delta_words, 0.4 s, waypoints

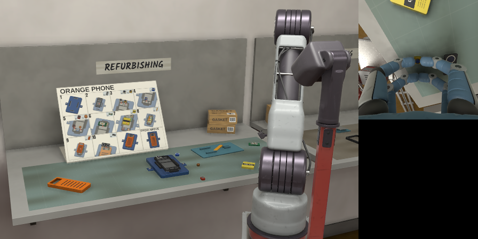R 392 658 1586, 0 100 1, -2 -1 100, 8, tips 18 -13 131, 18 12 131, -18 6 130, -18 -6 130. Base. Camera 661, 0 29 96, 100 -1 0

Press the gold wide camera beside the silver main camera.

R left 2 up 12 tipaway 0 close 8t500506496i500490494m500494496r500506496 B500500500
